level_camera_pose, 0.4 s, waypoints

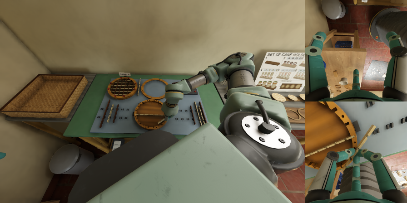R 96 570 312, 0 100 3, 59 2 -81, 1, tips 0 -11 146, 4 5 145, -7 5 145. L -515 329 10, 0 100 0, 86 0 51, 142, tips 0 82 147, 71 -41 147, -71 -41 147. Base. Head -30 53. Camera 645, 0 80 60, 100 0 0
R524643328500600503559502419001t500500500i500500500m500500500 L371582253500600500586500551142t500500500i500500500m500500500 B500500500 E500500

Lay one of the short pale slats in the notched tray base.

R500644320500600505504505400000t500514492i485490489m514491490 L371582252500600500586500551142
